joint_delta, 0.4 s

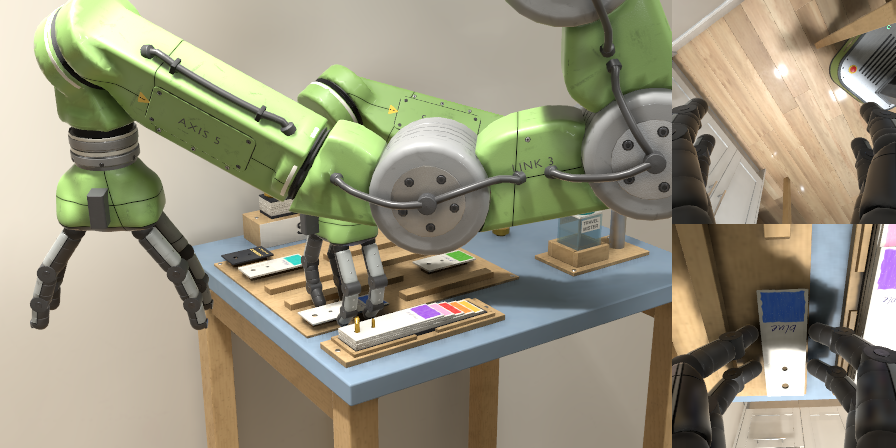R joints -30 -15 62 59 130 135 5, 432 8 861, -1 0 -100, -91 42 0, 43, tips 18 -29 146, 18 30 147, -18 29 147, -18 -29 147. L joints 26 -24 89 54 115 159 121, 442 350 987, 6 -6 -100, -83 -56 -2, 126, tips 18 74 147, 18 -74 147, -18 -74 147, -18 74 147. Torso joints 729. Base. Camera -223 914 1368, 56 -76 -34, -81 -58 -3

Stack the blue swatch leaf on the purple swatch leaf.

R500499500502501499501494t500502500i500496499m500496499r500504499 B500500500
